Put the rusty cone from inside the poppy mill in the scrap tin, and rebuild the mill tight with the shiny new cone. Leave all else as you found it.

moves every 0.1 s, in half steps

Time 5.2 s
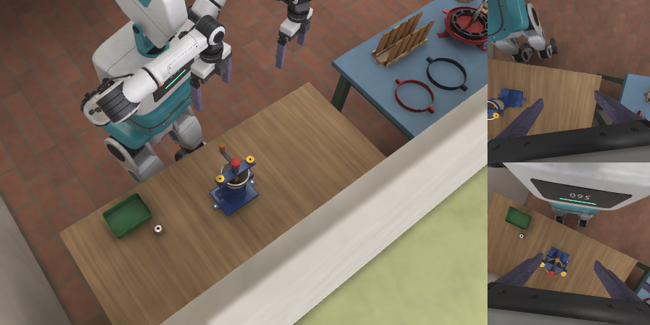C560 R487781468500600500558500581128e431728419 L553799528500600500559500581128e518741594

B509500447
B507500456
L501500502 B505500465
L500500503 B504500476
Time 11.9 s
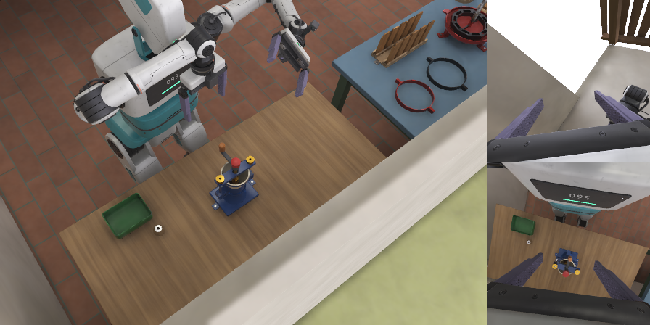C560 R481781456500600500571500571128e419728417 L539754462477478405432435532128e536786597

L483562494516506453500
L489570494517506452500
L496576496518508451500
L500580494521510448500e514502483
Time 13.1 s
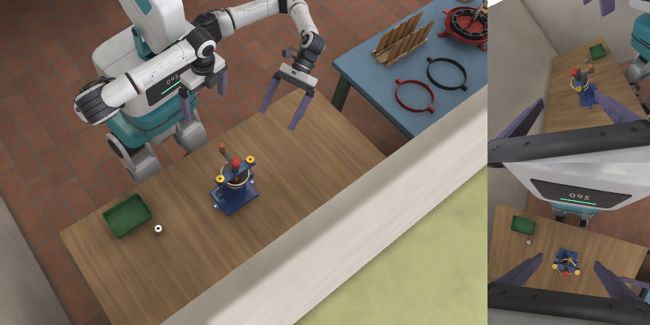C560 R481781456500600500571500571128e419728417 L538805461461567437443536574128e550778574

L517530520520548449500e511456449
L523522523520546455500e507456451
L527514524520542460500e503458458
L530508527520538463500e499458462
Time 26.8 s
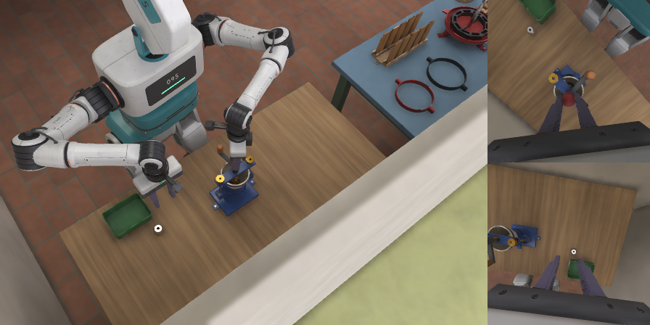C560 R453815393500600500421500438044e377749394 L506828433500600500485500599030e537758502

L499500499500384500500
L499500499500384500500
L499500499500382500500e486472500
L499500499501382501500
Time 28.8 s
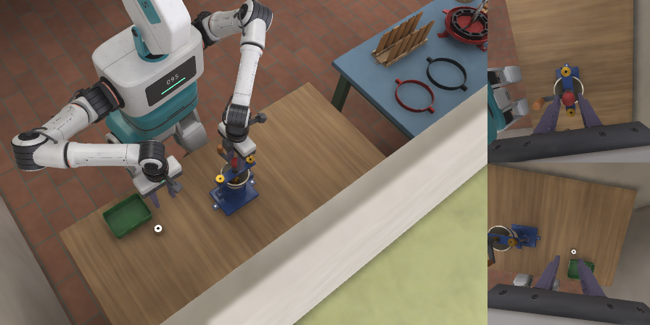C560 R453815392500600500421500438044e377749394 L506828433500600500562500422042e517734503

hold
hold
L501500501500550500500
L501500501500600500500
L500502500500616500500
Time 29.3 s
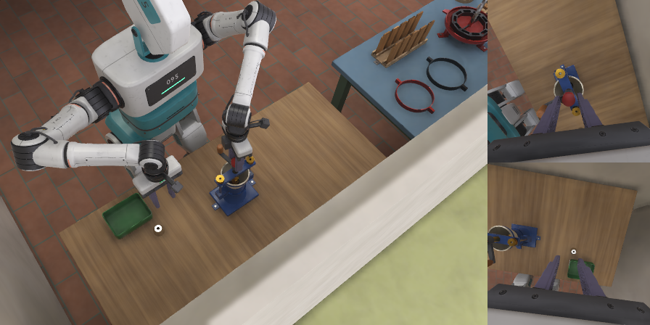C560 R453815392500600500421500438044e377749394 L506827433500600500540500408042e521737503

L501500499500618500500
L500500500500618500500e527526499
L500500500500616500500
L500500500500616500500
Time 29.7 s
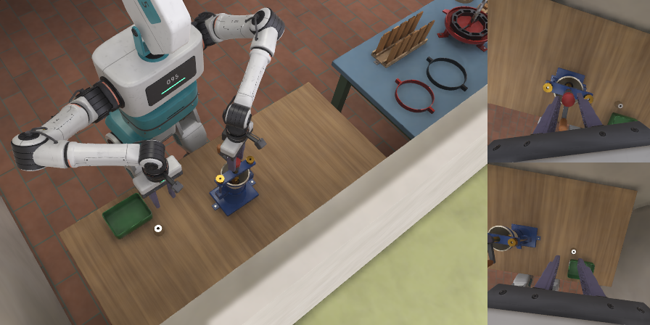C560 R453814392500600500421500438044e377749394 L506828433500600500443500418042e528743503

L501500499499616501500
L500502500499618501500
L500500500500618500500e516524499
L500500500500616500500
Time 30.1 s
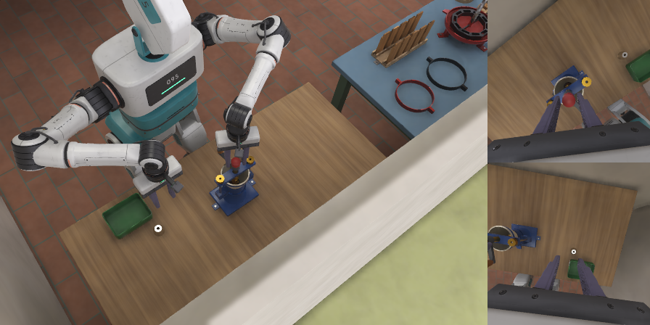C560 R453815392500600500421500438044e377749394 L506827433500600500400500493042e533750503

L500500500500616500500
L501500501500618500500
L500502500500618500500e511520497
L499502501500616500500
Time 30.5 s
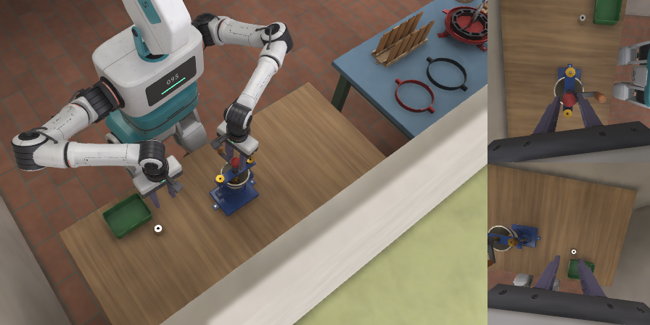C560 R453814392500600500421500438044e377749394 L506828433500600500432500573042e536755502

L499500501500616500500
L500500500500618500500
L500500500500618500500
L500500500500616500500e504516496
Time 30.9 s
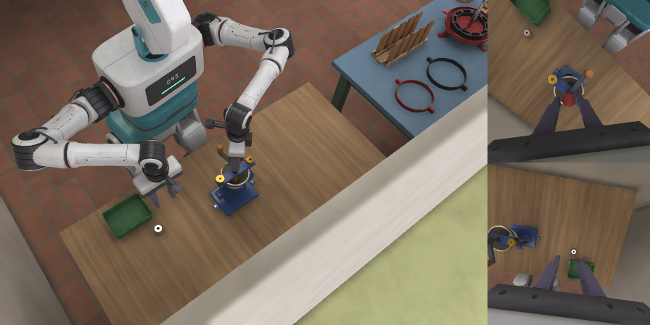C560 R453815392500600500421500438044e377749394 L506827433500600500515500599042e538761501

L500500500500616500500
L500500500500618500500
L500502500500618500500
L500500500500616500500
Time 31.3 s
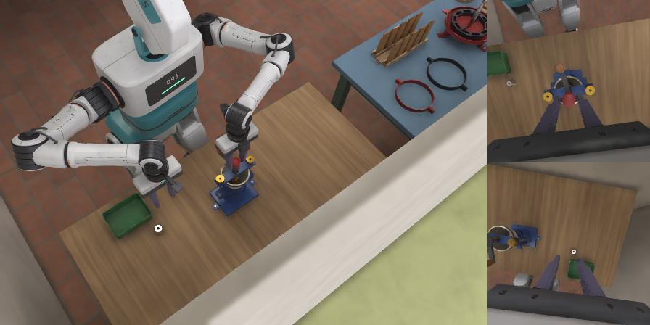C560 R453815392500600500421500438044e377749394 L506828433500600500587500550042e539765501

L500500500500608500460e501510496
L500500500500568500460
L500500500500524500460
hold
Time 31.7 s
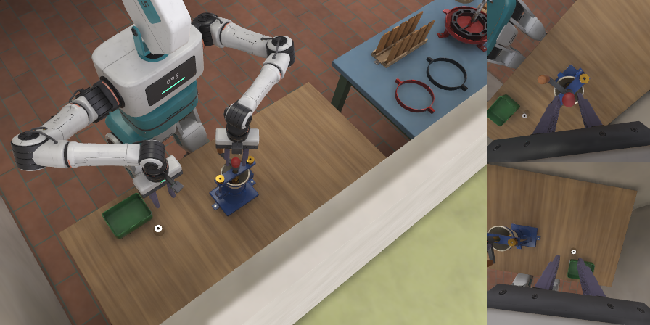C560 R453815392500600500421500438044e377749394 L506827433500600500600500500036e540767500

L500500500500500500464
hold
L500500500500490500500
L500500500500450500500
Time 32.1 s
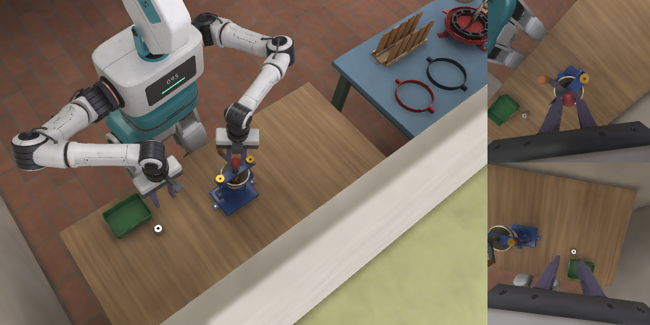C560 R453815392500600500421500438044e377749394 L506827433500600500600500503030e540767500

L500500500501406499500
L500500500501386499500
L500500500500384500500e493476504
L500500500500382500500
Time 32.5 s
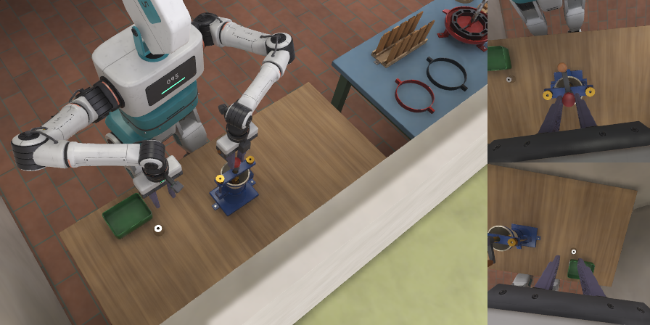C560 R453815392500600500421500438044e377749394 L506827433500600500569500573030e539763501

L500500500501382499500
L500500500501384499500
L500500500501382499500
L500500500501382501500e490476501
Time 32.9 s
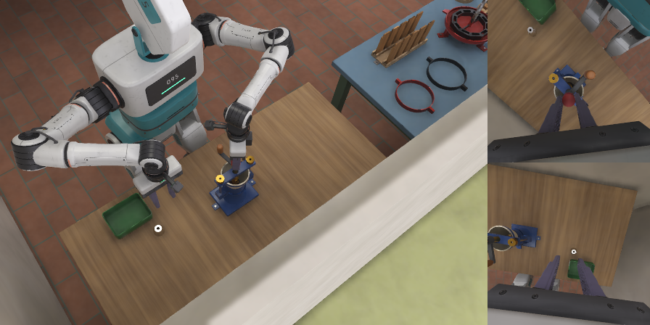C560 R453814393500600500421500438044e377749394 L506827433500600500485500599030e538759502

L500500500501382501500
L499500499503382500500
L499500499503384500500
L499500499501384501500e484474501
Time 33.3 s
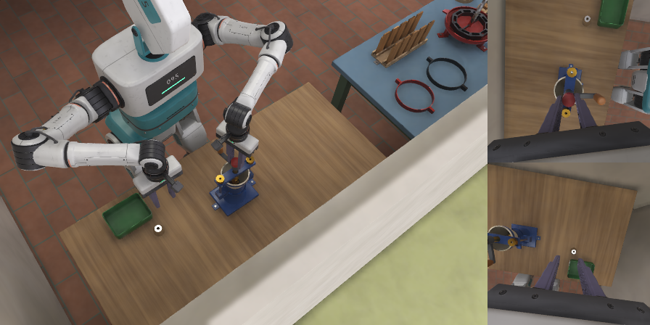C560 R453814393500600500421500438044e377749394 L506827433500600500414500551030e535754502

L499500499500382500500
L499500499500382500500
L499500499500382500500
L499500499500384500500e479472501
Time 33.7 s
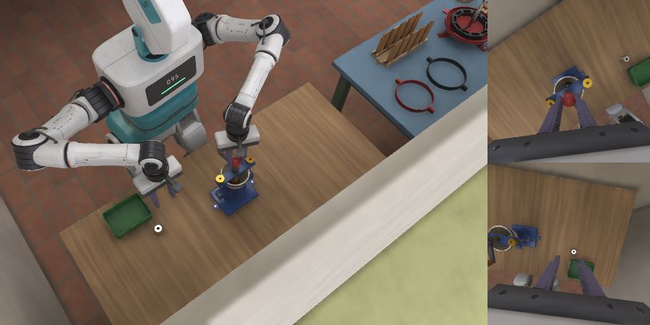C560 R453815393500600500421500438044e377749394 L506827433500600500407500464030e531748503

L499500499500384500500
L499500499500382500500
L499500499500382500500
L499500499500384500500e469468500
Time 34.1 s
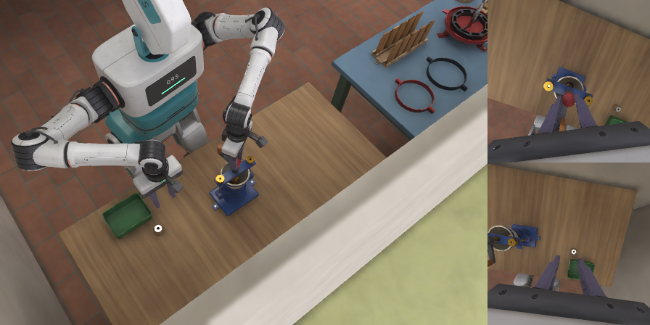C560 R453814393500600500421500438044e377749394 L506827433500600500470500405030e526742503

L499500499500384500500
L499500499500382500500
L499500499500390500512
L499500499500432500500
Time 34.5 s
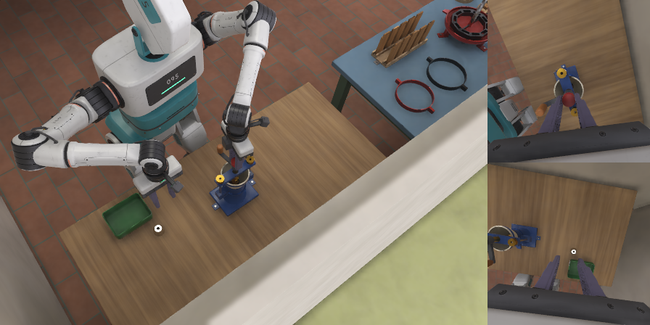C560 R453815393500600500421500438044e377749394 L506827433500600500554500416030e519735503

hold
hold
hold
hold
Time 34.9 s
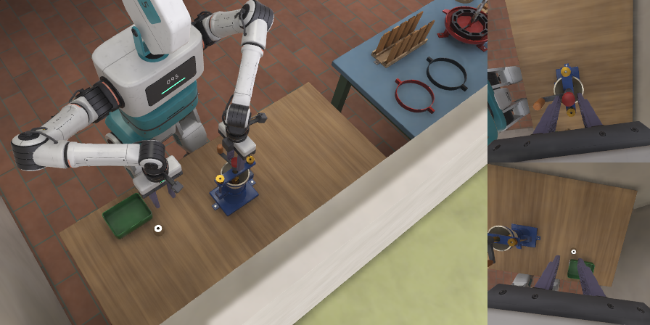C560 R453815392500600500421500438044e377749394 L506827433500600500562500421042e518735503

L501500501500508500500
L500500500500550500500
L500500500500594500500
L503500500500614500500
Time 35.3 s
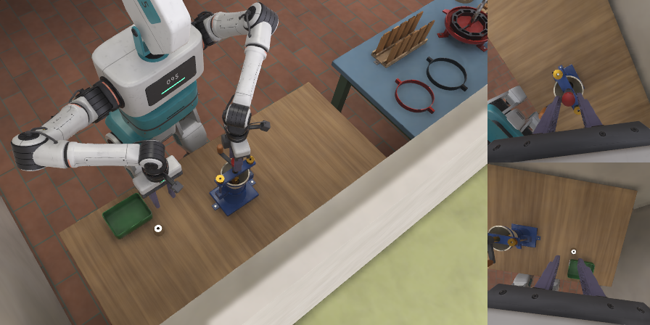C560 R453815392500600500421500438044e377749394 L506827433500600500518500402042e522738503

L501500501500616500500e528526500
L500500500500616500500
L500500500500618500500
L500500500500618500500
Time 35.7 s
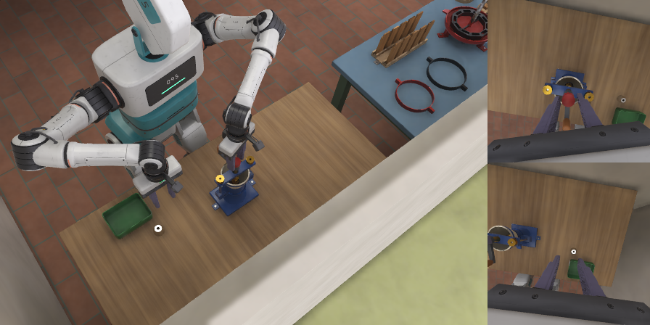C560 R453815392500600500421500438044e377749394 L506827433500600500434500425042e528744503

L500500500499616501500
L500500500499616501500e518524499
L500500500500616500500
L500500500500618500500
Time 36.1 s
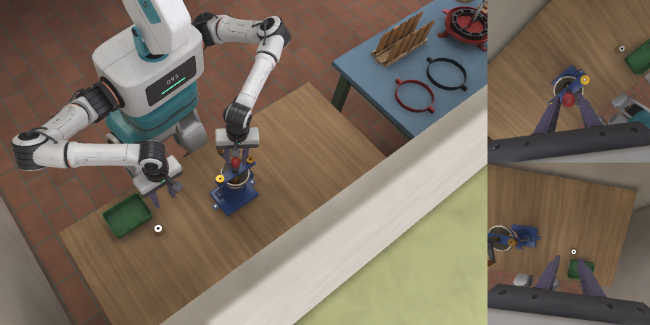C560 R453815392500600500421500438044e377749394 L506827433500600500400500504042e533750503

L500502500500618500500
L500502500500616500500
L500500500500616500500e510520499
L500500500500618500500
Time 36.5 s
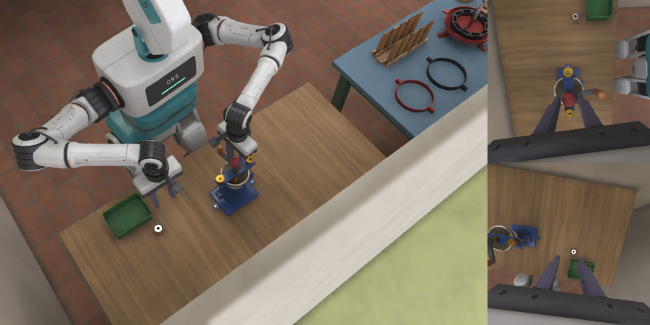C560 R453815392500600500421500438044e377749394 L506827433500600500440500580042e536756502

L500500500500618500500
L500500500500616500500
L500500500501616501500e507518496
L500500500501618501500
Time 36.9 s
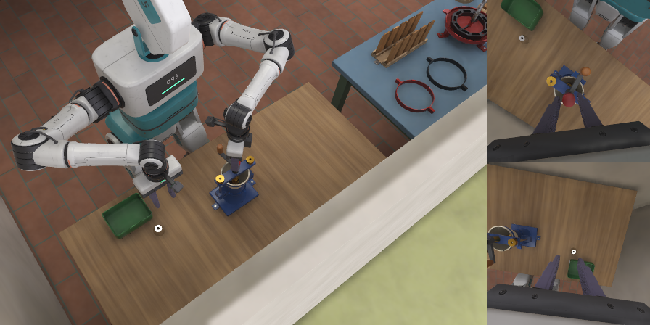C560 R453814392500600500421500438044e377749394 L506827433500600500514500599042e538761501

L500500500500618500500
L500502500500616500500
L500500500500616500500e504516499
L500500500500618500500
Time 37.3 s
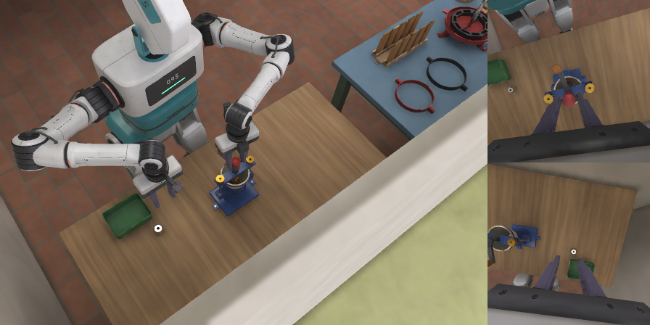C560 R453815392500600500421500438044e377749394 L506827433500600500591500540042e539765500

L500500500500610500460
L500500500500566500460
L500500500500522500460
hold
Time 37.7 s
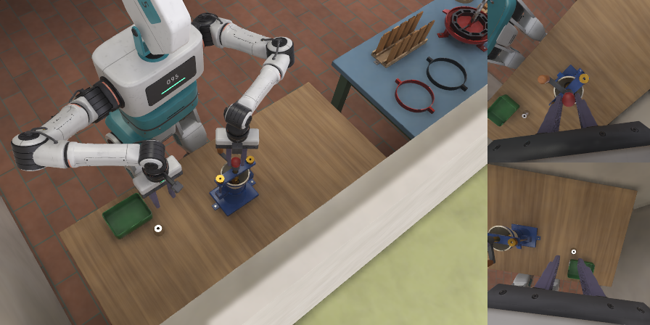C560 R453815392500600500421500438044e377749394 L506827433500600500600500500031e540767500

L500500500500500500468
hold
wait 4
L500500500500450500500e497488503
L500500500500400500500
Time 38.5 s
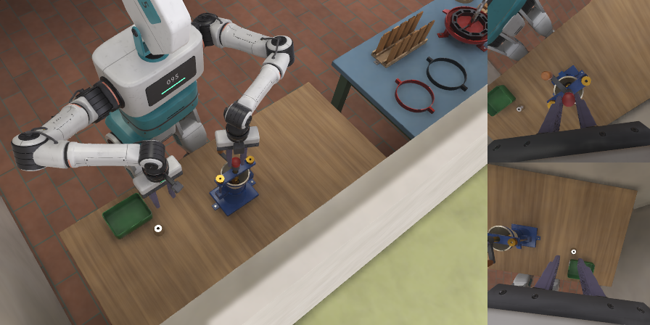C560 R453815392500600500421500438044e377749394 L506827433500600500596500526030e539766500

L500500500500384500500
L500500500500384500500
L500500500500384500500e494478503
L500500500500382500500
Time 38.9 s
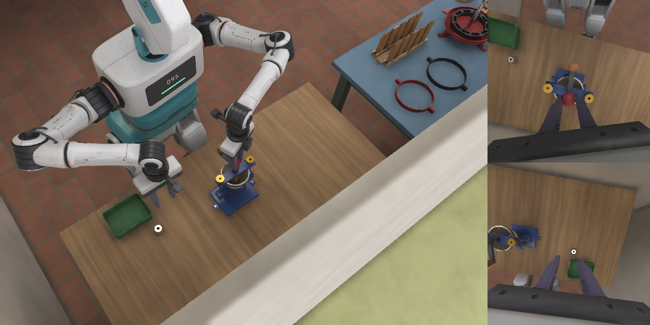C560 R453814392500600500421500438044e377749394 L506827433500600500540500591030e539762501

L499500499500382500500
L499500499500382500500
L499500499500384500500e489474503
L499500499500384500500
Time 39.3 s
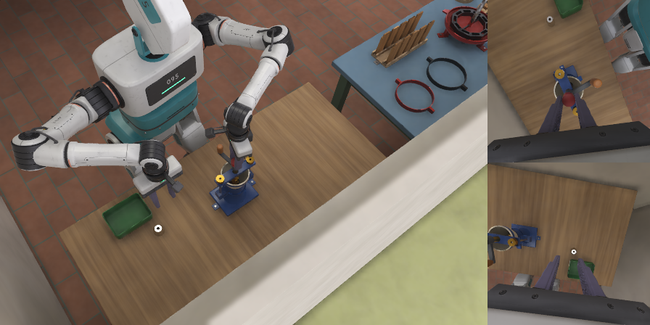C560 R453815393500600500421500438044e377749394 L506827433500600500454500589030e537758502

L499500499500382500500
L499500499500382500500
L499500499500382500500
L499500499501384501500e482470501
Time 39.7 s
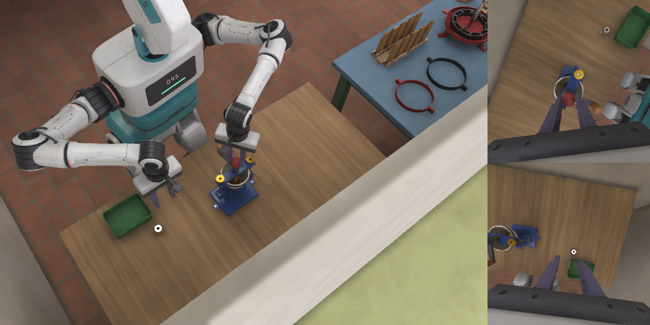C560 R453814393500600500421500438044e377749394 L506827433500600500402500519030e535753503

L499500499501384501500
L500500497500382500500
L500500497500382500500
L500500497500384500500
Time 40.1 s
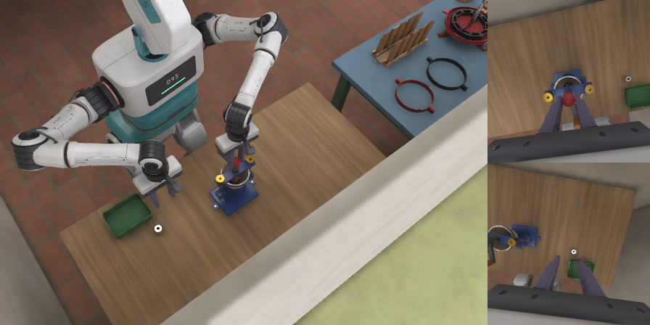C560 R453814393500600500421500438044e377749394 L506827433500600500424500435030e531747503

L500500497500384500500
L500500497500382500500e472468500
L500500497500382500500
L500500497500382500500
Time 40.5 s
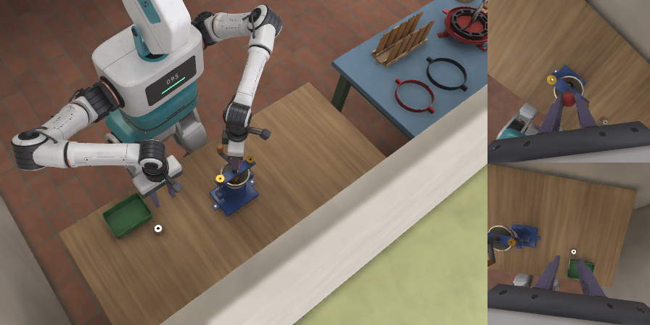C560 R453814393500600500421500438044e377749394 L506827433500600500503500400030e525740503

L500500497500382500500
L500500500500392500512
L500500500500434500500
L500500500501476501500
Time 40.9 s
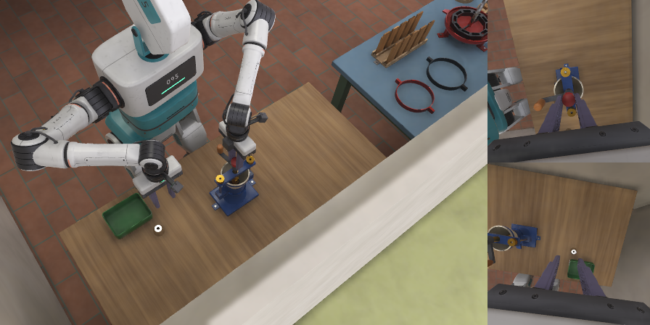C560 R453815392500600500421500438044e377749394 L506827433500600500562500421030e519735503

hold
hold
L500500500
L500500500500510500500
